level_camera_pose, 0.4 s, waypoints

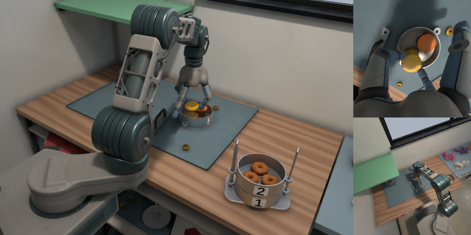R 72 569 974, 2 100 4, 83 1 -56, 51, tips 0 -35 158, 117 0 144, 0 36 157, -120 0 142. Base. Camera 667, 1 55 84, 100 -2 0
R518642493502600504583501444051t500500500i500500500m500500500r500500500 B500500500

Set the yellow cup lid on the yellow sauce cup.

R518653493502600504583501444036t500502499m500497499
